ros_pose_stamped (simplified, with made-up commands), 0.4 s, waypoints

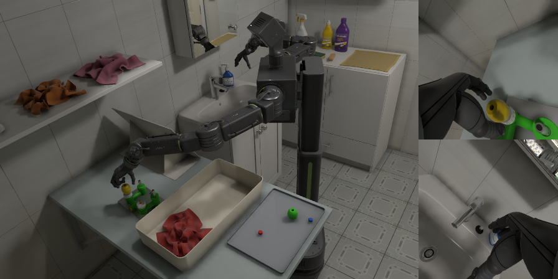R 273 -536 207, 0 0 -100, 90 -43 0, 81, tips 13 -10 103, 18 89 104, 3 90 105, -11 90 102, -24 88 86. L 669 473 113, 1 0 -100, -95 -31 -1, 51, tips 13 -7 105, 20 -71 105, 5 -71 105, -8 -34 54, -18 -33 49. Base. Camera 2 1476 1038, 22 -80 -55, -98 -19 -11
right_pose: {position: {x: 0.2734, y: -0.5364, z: 0.2065}, orientation: {x: -0.847, y: -0.532, z: -0.001, w: 0.001}}
right_gripper: {position: 0.0806}
right_thumb: {thumb_x: 0.0126, thumb_y: -0.0104, thumb_z: 0.1033}
right_index: {index_x: 0.0177, index_y: 0.0890, index_z: 0.1043}
right_middle: {middle_x: 0.0033, middle_y: 0.0896, middle_z: 0.1053}
right_ring: {ring_x: -0.0105, ring_y: 0.0899, ring_z: 0.1022}
right_little: {little_x: -0.0237, little_y: 0.0878, little_z: 0.0858}
left_pose: {position: {x: 0.6693, y: 0.4727, z: 0.1130}, orientation: {x: -0.808, y: 0.589, z: -0.001, w: 0.004}}
left_gripper: {position: 0.0512}
left_thumb: {thumb_x: 0.0127, thumb_y: -0.0070, thumb_z: 0.1045}
left_index: {index_x: 0.0197, index_y: -0.0708, index_z: 0.1052}
left_middle: {middle_x: 0.0050, middle_y: -0.0710, middle_z: 0.1049}
left_ring: {ring_x: -0.0080, ring_y: -0.0343, ring_z: 0.0543}
left_little: {little_x: -0.0182, little_y: -0.0332, little_z: 0.0490}
base: {forward: 0.0000, left: 0.0000, turn_left: 0.000}

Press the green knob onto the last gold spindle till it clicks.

right_pose: {position: {x: 0.2734, y: -0.5367, z: 0.2063}, orientation: {x: -0.847, y: -0.532, z: -0.001, w: 0.001}}
right_thumb: {thumb_x: 0.0125, thumb_y: -0.0103, thumb_z: 0.1033}
left_pose: {position: {x: 0.6210, y: 0.4519, z: 0.1314}, orientation: {x: -0.808, y: 0.590, z: 0.002, w: 0.000}}
left_gripper: {position: 0.0517}
left_thumb: {thumb_x: 0.0127, thumb_y: -0.0068, thumb_z: 0.1046}
left_index: {index_x: 0.0196, index_y: -0.0708, index_z: 0.1052}
left_middle: {middle_x: 0.0049, middle_y: -0.0704, middle_z: 0.1049}
left_ring: {ring_x: -0.0080, ring_y: -0.0344, ring_z: 0.0553}
left_little: {little_x: -0.0181, little_y: -0.0332, little_z: 0.0498}
base: {forward: 0.0005, left: 0.0000, turn_left: 0.000}
